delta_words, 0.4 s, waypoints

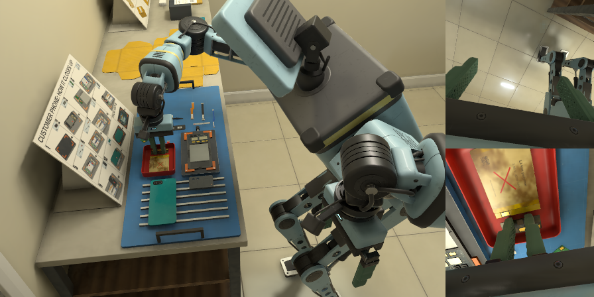R -235 814 887, 0 100 0, -100 0 -8, 15. L 185 596 374, 0 100 0, -27 0 96, 110. Base. Camera 1662, -3 68 74, 100 4 0

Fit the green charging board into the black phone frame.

R left 1 up 21 away 1 cw 4 L right 0 B500500500
